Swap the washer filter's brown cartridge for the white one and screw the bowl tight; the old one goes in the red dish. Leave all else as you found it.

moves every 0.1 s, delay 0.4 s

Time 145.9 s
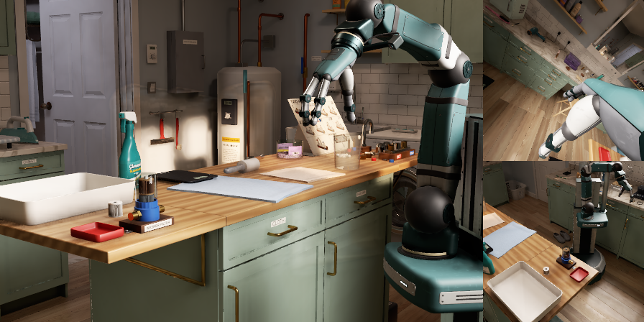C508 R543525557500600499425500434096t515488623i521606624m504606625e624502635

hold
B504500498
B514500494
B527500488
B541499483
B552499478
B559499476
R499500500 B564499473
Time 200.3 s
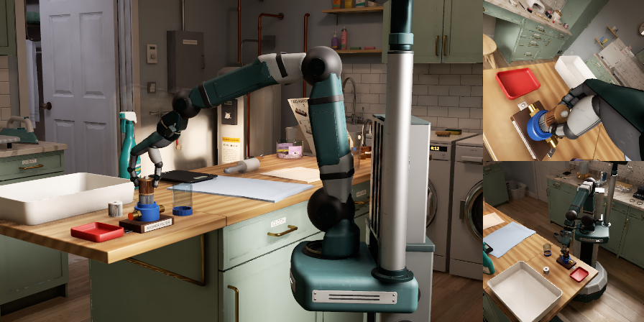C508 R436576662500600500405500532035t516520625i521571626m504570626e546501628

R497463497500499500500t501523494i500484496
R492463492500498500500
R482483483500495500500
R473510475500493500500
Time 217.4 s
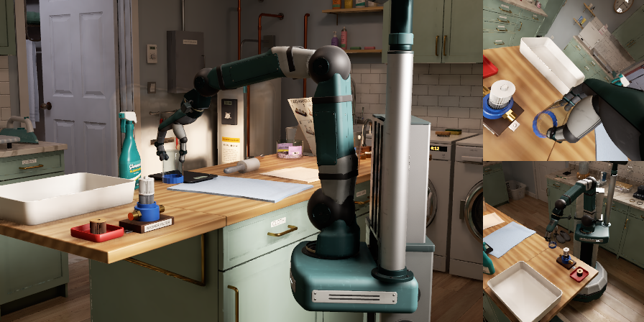C508 R450561686500600500415500553049t515512624i521577625m503576625e551501627

R483503467499492500500
R489513478
R495516490
R498511496
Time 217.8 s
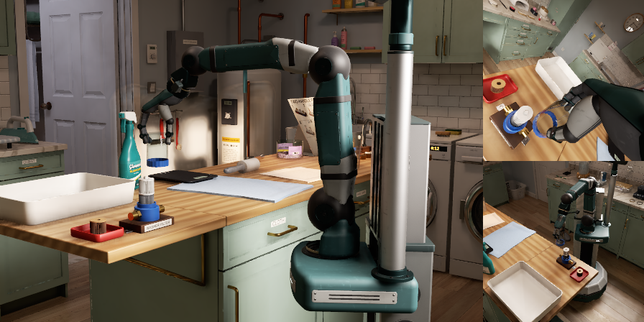C508 R441547671500600501408500540049t515512624i521577625m503576625e550501627

R499505498500499500500
hold
R500499500500500500500t501535491
R500501500
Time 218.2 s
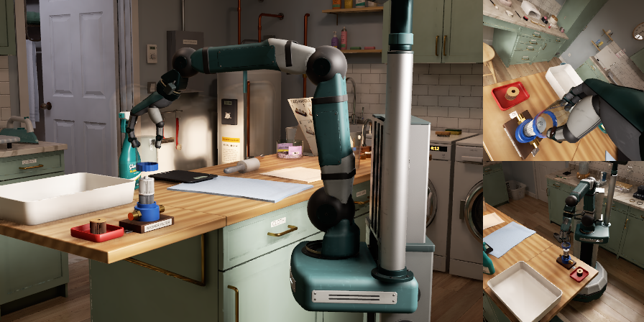C508 R437551662500600500406500533049t515512624i521577625m503576625e549501627

R500507500
R499515500
R499525500
R499532500
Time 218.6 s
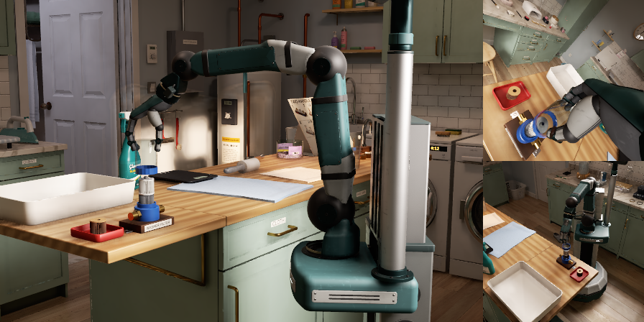C508 R436552662500600500405500533049t515512624i521577625m503576625e549501627

R500533500
R501529500
R501521500
R500513500
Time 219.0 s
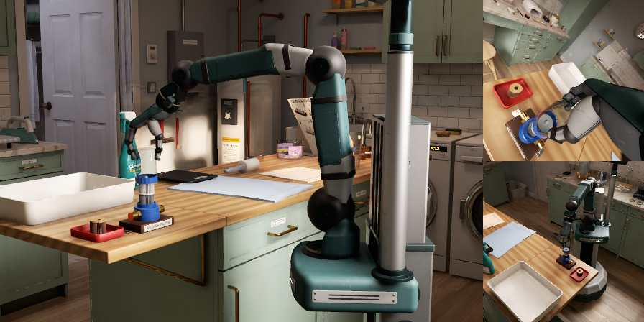C508 R436560662500600500405500533049t514512624i521577625m503576625e548501627

R500509500
R500507500500501500500
R500505501497505501500
R501502501494509502500
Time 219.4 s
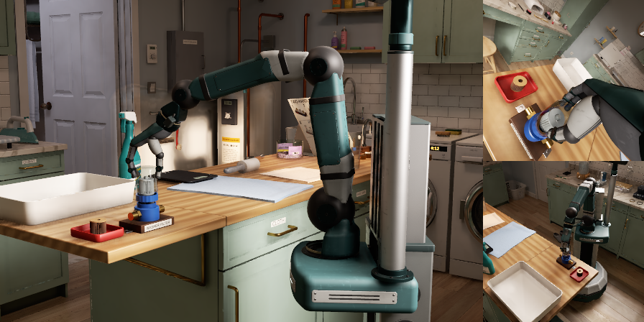C508 R436571662500600500405500533049t514512624i521577625m503576625e547501627

R502501500495507502500t505535492
R501501500
R501501500
hold
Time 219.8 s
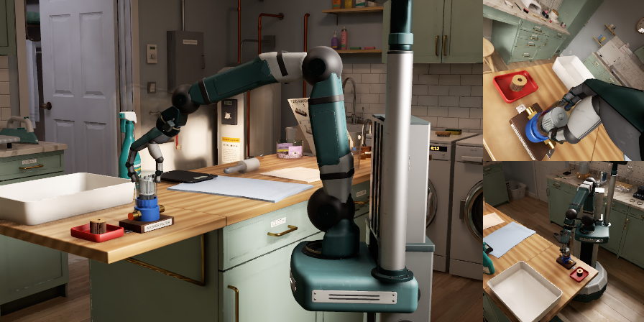C508 R436573662499600497407500537049t512512624i521577625m503577625e546501628

Rt504527495i499482496m501489497
Rt501509499i500494499m500496499
Rt500499500i500501500m500501500
Rt500497500i500503500m500503500
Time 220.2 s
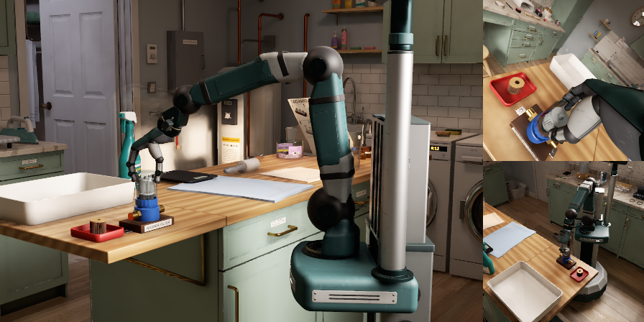C508 R436573662497600495409500541049t513512624i521577625m503577625e546501628

Rt500495500i500504500m500505500
Rt501493500i500509500m501509500
Rt502496500
Rt502499500i500504500m501504500
R500500500500499499500t501496500i500505500m500506500
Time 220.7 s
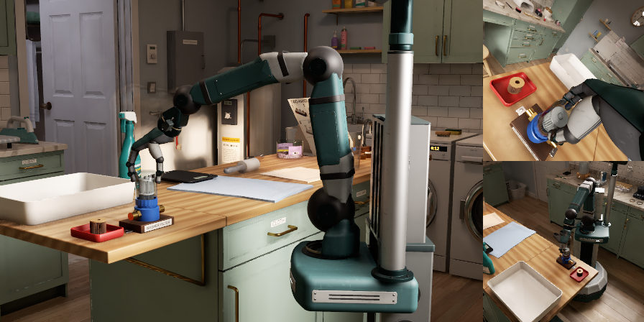C508 R436573662497600495409500541055t513510624i522580625m503580625e546501628

R499500500503494496500t501492500i500508500m500509500
R499500499506487492500m500508500
R498501498510478487500
R498502497513469482500
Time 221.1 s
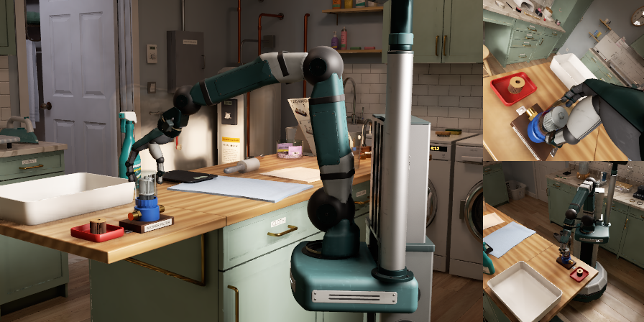C508 R436573662497600495409500541067t515506624i522588625m504587625e547501627

R497503497513463480500
R498503496512461480500
R499503496511459481500
R500502497509458481500
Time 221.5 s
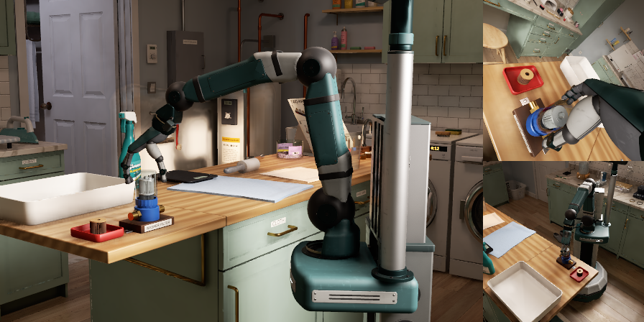C508 R436573662512599506402510519083t515498624i522595625m504596625e543501629

R500503497507458481500
R501503497505458482500
R502502498503459484500
R502502499501462485500t500506500i500495500m500495500
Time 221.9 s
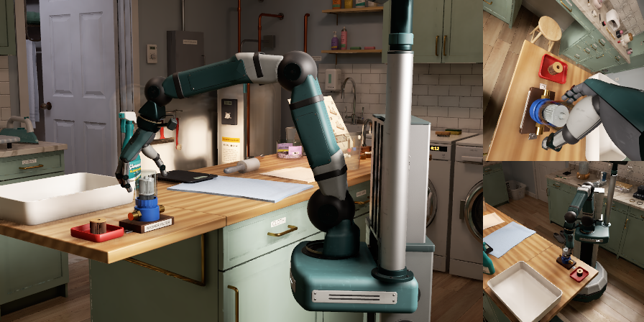C508 R436574661527590535413538468083t515497624i522596625m504596625e532504631

R501502500499470488500
R501501500499480492500t500506500m500495500
R501500500499490496500t500506500i500495500m500495500
Rt499501500m500495500
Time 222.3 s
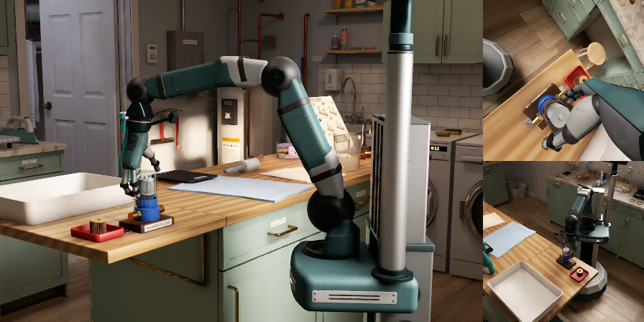C508 R437575661520581555457558431083t515498624i522595625m504596625e522507633

R499500500500499500500t499506501m500498500
R500500500t500520500i499489501m500495500
R500500500500500500500t501534496i499481499m500491499
Rt501537494i499478498m500488498
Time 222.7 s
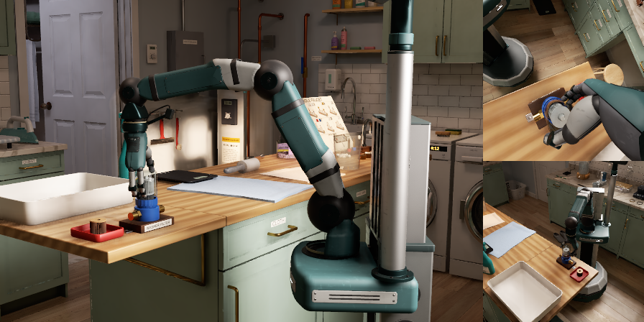C508 R437575661514580559482560422072t516503624i522590625m504590625e517509634

Rt501536494i499477498
R499501500500503500500m501487498
R498501500500515500500
R496501501500529500500
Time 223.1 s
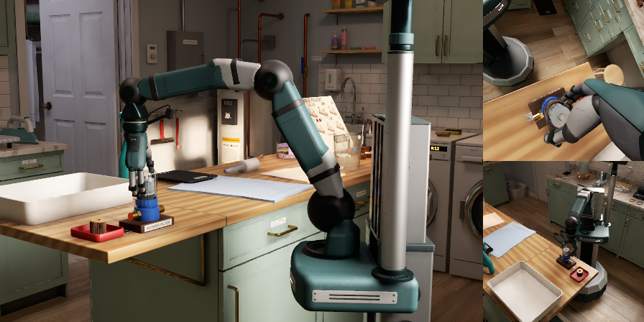C508 R437575661513580559482560422069t516506625i521589626m504590625e518509634

R495501502500543500500
R494501503500552500500
R494501504500556500500
R495501505500556500500
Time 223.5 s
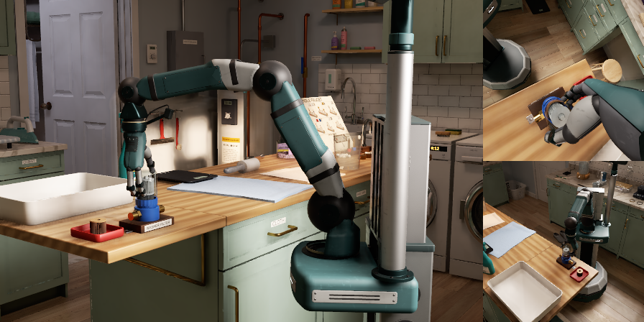C508 R437575661522580556471560425068t516506625i521589625m504590625e517509634

R497501506500556500500
R498501507500557500500
R499501507500557499500
R500501507499557499500
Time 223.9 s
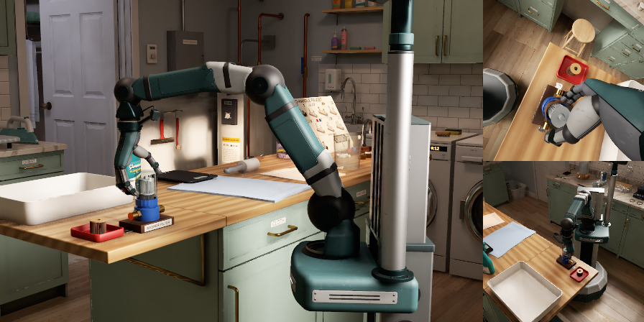C508 R436575661553580527429560464068t516506625i522589625m504590625e513512636

R501501507499556499500
R503501506500556499500
R504501506499556499500
R505501505499557499500
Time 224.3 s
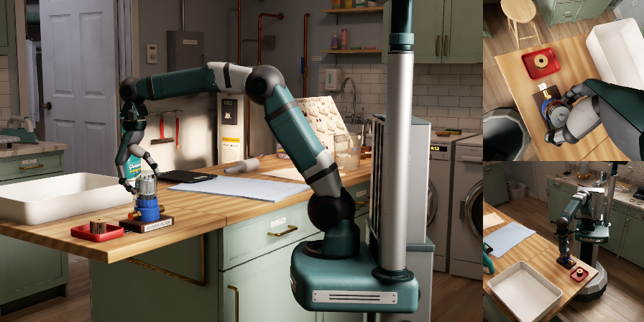C508 R436575662556580480424560527068t516506624i522588625m504590625e513512639

R506501504499557499500
R506501503499557499500
R507501501499556499500
R507501500499556499500
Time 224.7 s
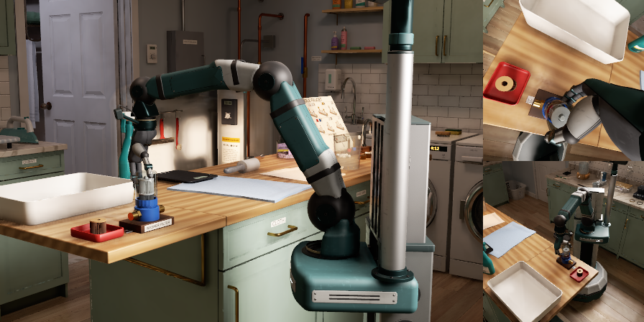C508 R436575662524580446466560573068t516506624i522588625m504590625e518510639

R506501498499556499500
R506501497499557499500
R505501496500556500500
R504501495500555500500
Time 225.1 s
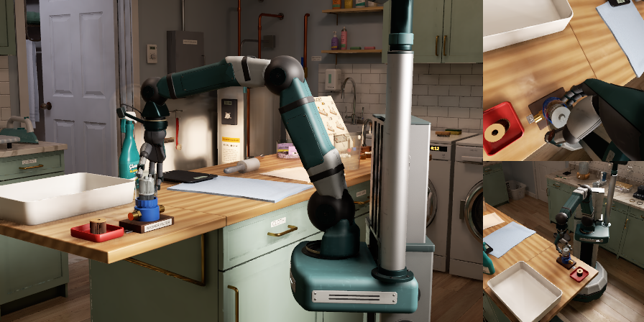C508 R436575663477580444529560574068t516506624i522588625m504590625e525506637

R503501495500548500500
R502501496500539500500t501527497i499484499m500490499
R501501497500522501500t500509500i500494500m500497500
R501501499t500499500i500501500m500501500
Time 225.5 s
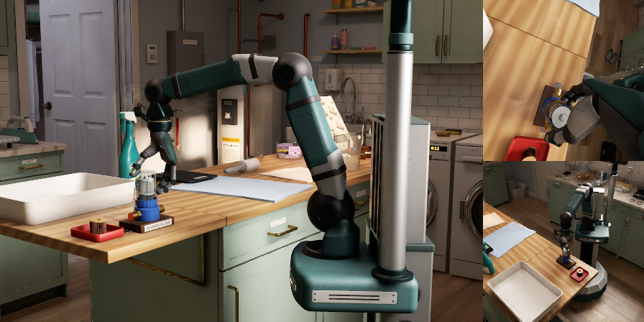C508 R437575663444580478574560530068t515506624i522588625m504590625e529505634

R501500500500499501500t500497500i500503500m500504500
R500500501500494501500t500496500i500505500m500506500
R500500502500482500500t500493500i499509500m500508500
R499500503500469500500i499505500m500503500
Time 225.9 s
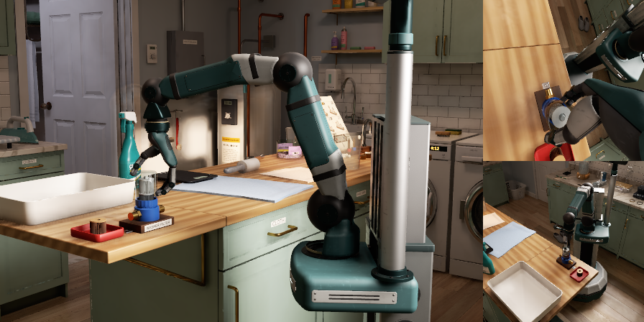C508 R437575662440580505580560493070t515504624i522589625m504589625e529504632

R498500505500456500500t500497500
R497500505500448501500t500501500
R496500505500444501500i500499500
R495500504500443500500
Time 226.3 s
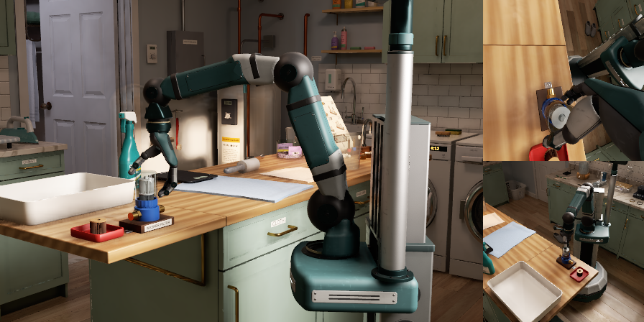C508 R437575663440580494580560507083t515498624i522596625m504596625e530504633

R494500502500443500500
R494500501500444500500
R495500500500443500500
R494500499500443500500
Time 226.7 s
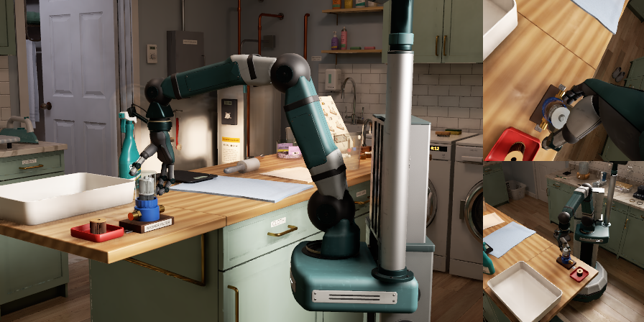C508 R437575663460580455553560559083t515497624i521596625m504596625e528505635

R494500498500443501500
R495500496500444501500
R496500495500443500500
R497500495500443500500
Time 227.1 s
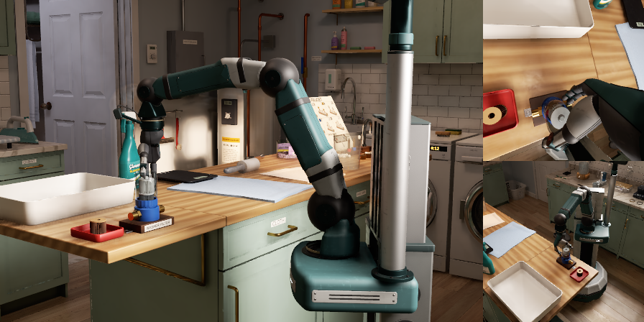C508 R436575663506580440493560579083t515498624i521596625m504596625e522508638

R498500495500443500500
R500499494500443500500
R501500494500444500500
R501500494500444500500
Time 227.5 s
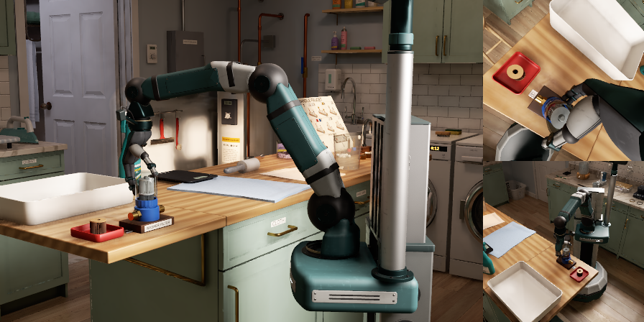C508 R435575662548580463437560549083t515498624i521596625m504596625e515511640

R502500494500443500500
R504500495500443500500
R505500496500443500500
R506499498500444500500
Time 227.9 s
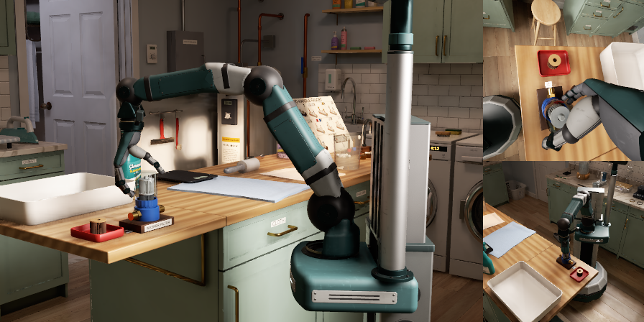C508 R436575662559580509421560488083t515498624i521596625m504596625e512512638

R506500498500444499500
R506500499500443499500
R506500501500443500500
R506500502500443500500
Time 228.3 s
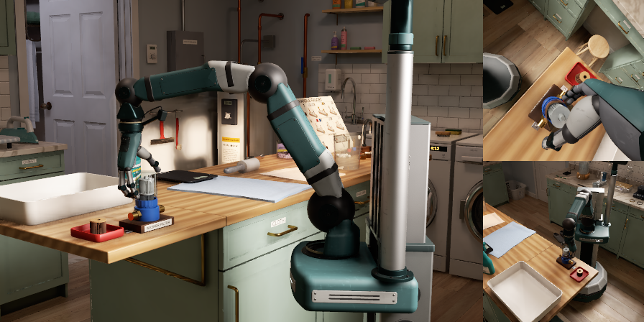C508 R436575661528580553462560430083t515498624i521596625m504596625e516510634

R505499503500444500500
R504499504500445500500t500505500i500495500m500495500
R503500504500451500500
R503500504500461499500t500505500m500495500
